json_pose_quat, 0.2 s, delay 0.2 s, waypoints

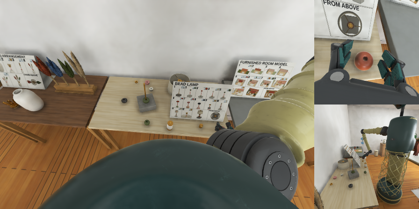R 219 -658 51, 47 -58 -66, -78 -63 0, 78. Base. Head -30 55. Camera 113 -38 921, 50 -29 -82, -50 -87 0
{"arm": {"position": [0.219, -0.658, 0.051], "rotation": [0.179, 0.823, -0.392, 0.370], "gripper": 0.078}, "base": [0.000, 0.000, 0.000], "head": [-0.523, 0.958]}

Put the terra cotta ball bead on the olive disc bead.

{"arm": {"position": [0.219, -0.657, 0.038], "rotation": [0.177, 0.826, -0.388, 0.370]}, "head": [-0.520, 0.957]}
